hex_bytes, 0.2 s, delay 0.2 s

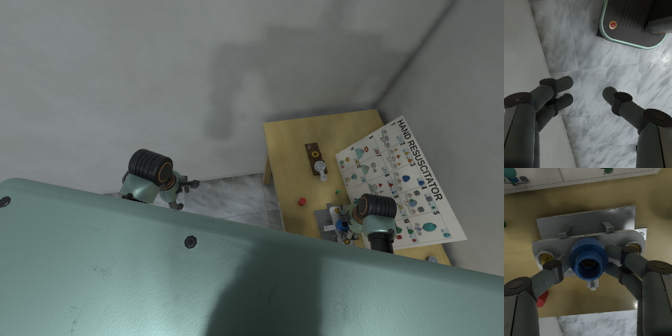R 329 806 145, 0 100 0, 7 0 -100, 37, tips 0 -28 145, 12 27 146, -12 26 146. L -228 687 211, 0 100 0, -3 0 -100, 34, tips 0 26 145, 12 -25 147, -12 -25 146. Base. Camera 1605, 0 91 42, 100 0 0

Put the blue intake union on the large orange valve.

7FA8038008008003D1A1F8007CB80380082E80380082D8038017FC801800800800BAC800800800800800800800800800800800800
